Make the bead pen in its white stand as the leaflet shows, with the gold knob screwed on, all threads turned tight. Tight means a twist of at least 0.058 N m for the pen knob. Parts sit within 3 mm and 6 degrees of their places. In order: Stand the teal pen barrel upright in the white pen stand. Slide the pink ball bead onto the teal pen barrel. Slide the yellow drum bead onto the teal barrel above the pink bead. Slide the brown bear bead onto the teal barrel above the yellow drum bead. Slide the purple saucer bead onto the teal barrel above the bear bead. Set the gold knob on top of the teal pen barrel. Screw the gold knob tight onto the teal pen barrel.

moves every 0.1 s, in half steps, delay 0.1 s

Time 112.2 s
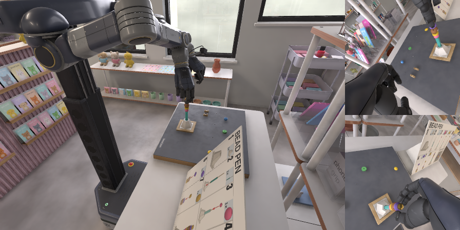C535 R513597419492598518541520411019t515530625i524564625m506564626r490542564l478540558e475513366 L527603470500600500438500578018t517476606i517430608m506457574r490460566l478461560e472538557

R500498500501390502500r500499501l501499501e473490444
R498500501501390502500e469494441
R498500501501388502500r500499501
R498498501500390500500e471512445
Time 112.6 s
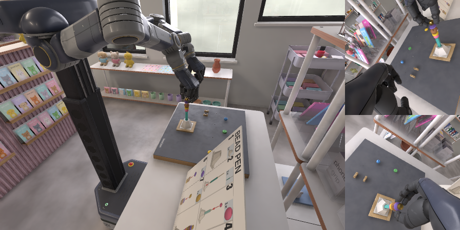C535 R513597419479598506593522471019t515530625i524564625m506564626r490541565l479539559e469513353 L527603470500600500438500578018t517476606i517430608m506457574r490460566l478461560e472538557

R497498499500400500500
R496498500501406502500
R496498500501408502500e486538464
R497498499502410499500
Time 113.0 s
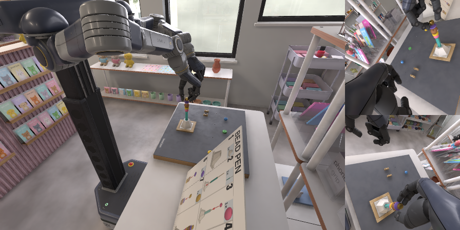C535 R513597419480597490587523544019t515530625i524564625m506564626r490540566l479539559e465518344 L527603470500600500438500578018t517476606i517430608m506457574r490460566l478461560e472538557

R497500499502410499500
R496500500500410500500
R496500500499406498500
R496500500499398498500
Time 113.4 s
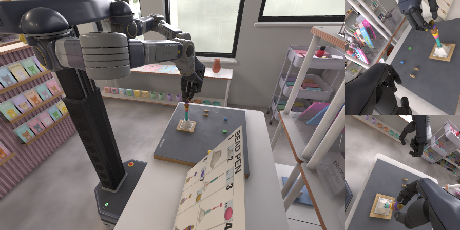C535 R513597419491597480540522589019t515530625i524564625m506564626r490540566l479539559e466531342 L527603470500600500438500578018t517476606i517430608m506457574r490460566l478461560e472538557

R495500499500392500500e527538533
R495500499502390499500
R495498499502388499500e534518552
R493500497500388500500
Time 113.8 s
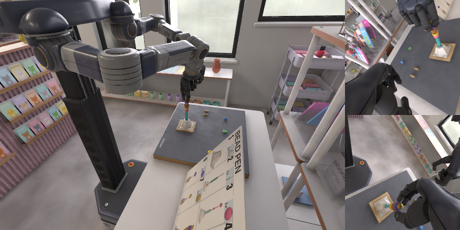C535 R513597418509598480462522590019t515530625i524564625m506564626r490540566l479539559e472538351 L527603470500600500438500578018t517476606i517430608m506457574r490460566l478461560e472538557

R496500498501388502500e535496565
R498500497501388502500
R498498497500388500500e524486560
R497500495498390501500
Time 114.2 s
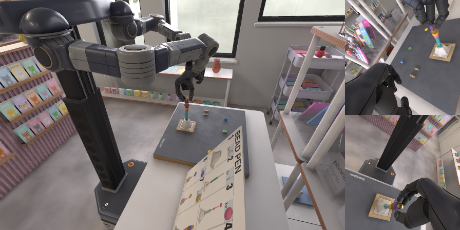C535 R513597419519598495407520531019t515530625i524564625m506564626r490540566l479539559e478537364 L527603470500600500438500578018t517476606i517430608m506457574r490460566l478461560e472538557

R499498494498392501500t500504500i500497500m500496500e518486550
R498498497499410503500t500505500i500495500m500494500
R499500498497434502500t500505500
R499500498498464501500t500502499i500499500m500498499
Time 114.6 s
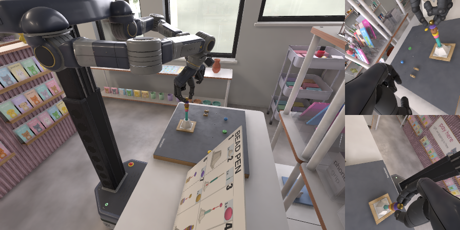C535 R513597419516598508410518461011t515534625i524560625m506560626r490540566l479539559e480535372 L527603470500600500438500578018t517476606i517430608m506457574r490460566l478461560e472538557

R497500499500488500500t500507498i499498499m500497498r500500498l500500499
Rr500500497l500500497
Ri500497499
R496498498500504500500i500497499r500500497e502494503
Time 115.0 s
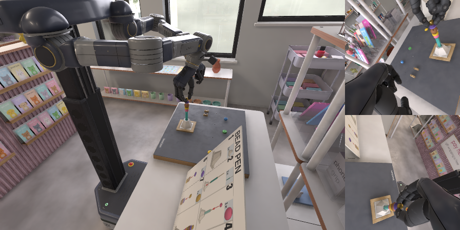C535 R513597419515598509415518451009t515536624i523560625m506559625r490540564l479539557e481535372 L527603470500600500438500578018t517476606i517430608m506457574r490460566l478461560e472538557

R497498499500522500500r500500497l501501498e500496500 Le503500498
R497498499500548500500l501501498
R497498499500578500500r500500497l500501498
R497498499500602500500r500501498l500500498e491514466
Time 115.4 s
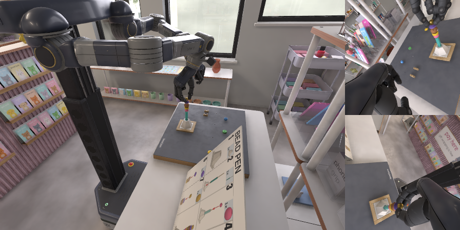C535 R513597419517598504405518475008t515536624i524559625m506559625r490540561l479540555e480536370 L527603470500600500438500578018t517476606i517430608m506457574r490460566l478461560e472538557

R497498499500614500500r500501498l500501498
R497498499499616498500t501506498m500497499e474514437
R497498499502616499500t502507498m500496499r500501498l500501499
R497498499502616499500i499497499l500500499e464508428
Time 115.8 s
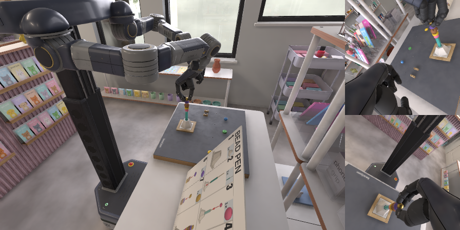C535 R513597419515598489419518555008t515536624i524559625m506559625r490541558l479541553e475539357 L527603470500600500438500578018t517476606i517430608m506457574r490460566l478461560e472537557

R497498499502616499500t502507498m499495498e459498429
R499498498502614499500r499501499l500500499e458488434
R499498498502610499500r499501499
R499498498500604500500e470458462
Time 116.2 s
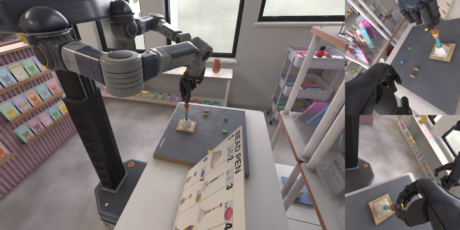C535 R513597418502598482490518598008t515536624i524559625m506559625r490542557l478541552e466537343 L527603470500600500438500578018t517476606i517430608m506457574r490460566l478461560e472538557

R497498499502596499500e476436475
R497498499501588497500
R497498499500584500500m500497499r500501499
R499498498500584500500t502505498e500436516
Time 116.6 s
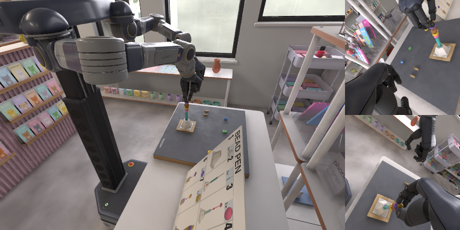C535 R513597418490598485557518581008t514536624i524559625m506558625r490542556l478541551e463523340 L527603470500600500438500578018t517476606i517430608m506457574r490460566l478461560e472538557

R499498498502584499500t502504499m501498499r500501500e506452522
R497498499502584499500t503504499r500500501l501500501e513504513
R497500499500592500500i500498500e524556513
R498500497500604500500t503506498m500496498e534556529
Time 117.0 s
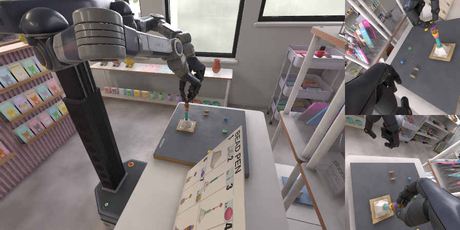C535 R513597419484598494593517531008t514536624i524559625m507559625r490543557l478541552e466523344 L527603470500600500438500578018t517476606i517430608m506457574r490460566l478461560e472538557

R498500497500610500500t503507498i499498499
R496500498500612500500t503508498i499497499l500500499
R497498499500598500500r500500499e536504560
R496498498498574501500t503506498m499497499
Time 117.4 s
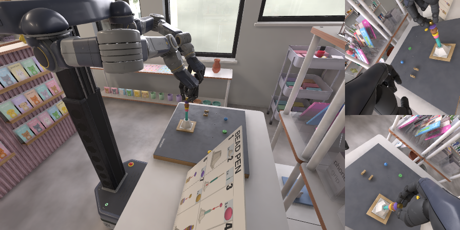C535 R513597419485599509587517454008t514536624i524559625m507558625r490543557l478541552e473527354 L527603470500600500438500578018t517476606i517430608m506457574r490460566l478461560e472538557

R496500498498544501500t502503499i500499499m500499499
R496500498500518500500t500499500i500501500m500501500r500500501l500500501
R496500498501506502500t500498500i500502500m501502500
Rt501497500i500503500m500503500
